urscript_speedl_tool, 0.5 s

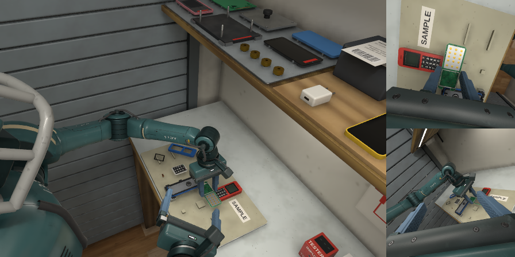R 11 554 371, 10 19 98, 90 39 -17, 110. L 68 763 572, 6 99 -12, -89 0 -45, 40. Base. Camera 832, 2 65 76, 100 -2 0

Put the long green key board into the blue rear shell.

speedl(in_tool([0.000, 0.000, 0.000, 0.00, 0.00, 0.00]), a=5) # right
rq_move(0) # right
speedl(in_tool([-0.055, 0.040, -0.008, -0.16, 0.00, 1.21]), a=5) # left
rq_move(180) # left
set_base([0.000, 0.000, 0.000])
